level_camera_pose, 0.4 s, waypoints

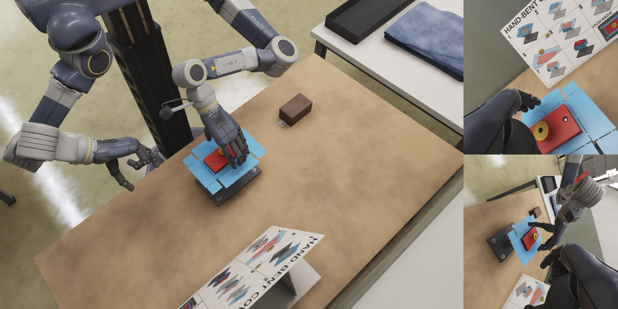R -265 729 390, 40 85 -35, 66 0 75, 43, tips 15 7 124, 15 87 125, 6 43 74, -10 40 66, -21 39 59. L -88 839 515, 0 100 0, -65 0 76, 96, tips 15 12 123, 21 -105 125, 4 -107 125, -12 -107 122, -28 -104 102. Base. Camera 1005, -6 86 51, 100 7 0
R434682348540585465566500575043t500500500i500500500m500500500r500500500l500500500 L478710379500600500435500576096t500500500i500500500m500500500r500500500l500500500 B500500500

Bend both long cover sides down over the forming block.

L478717379500600500435500576096i500499499m500501500
